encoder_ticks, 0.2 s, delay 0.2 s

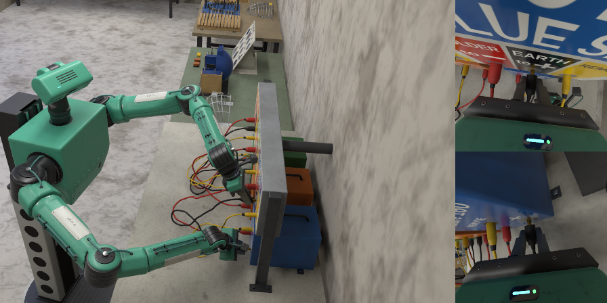R joints 78 29 -91 76 91 -36 40, 770 -49 48, 41 59 -70, 18 -80 -58, 21. L joints 108 7 -103 69 81 -78 75, 763 -3 254, 49 11 -86, 22 -98 0, 22. Torso joints 626. Base. Camera 927 -1177 1287, -17 80 -58, 97 25 7
2938,2379,1016,2911,3085,1638,2501,21,3276,2133,880,2833,2967,1156,2904,22,626,0,0,2048

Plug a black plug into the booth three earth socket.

2934,2363,1026,2879,3100,1633,2475,0,3270,2128,881,2809,2962,1163,2888,0,626,0,0,2048
